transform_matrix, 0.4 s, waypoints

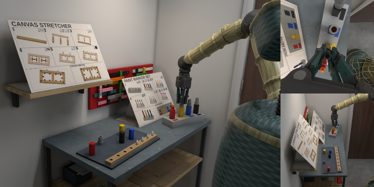R 768 -488 947, -1 -1 -100, -99 15 0, 17. Base. Camera -167 715 1368, 71 -65 -25, -66 -75 5
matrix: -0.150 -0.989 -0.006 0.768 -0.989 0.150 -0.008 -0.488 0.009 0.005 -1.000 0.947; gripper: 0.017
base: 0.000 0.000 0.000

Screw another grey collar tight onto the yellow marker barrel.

matrix: 0.665 -0.747 -0.010 0.768 -0.747 -0.665 -0.001 -0.488 -0.006 0.008 -1.000 0.947; gripper: 0.030
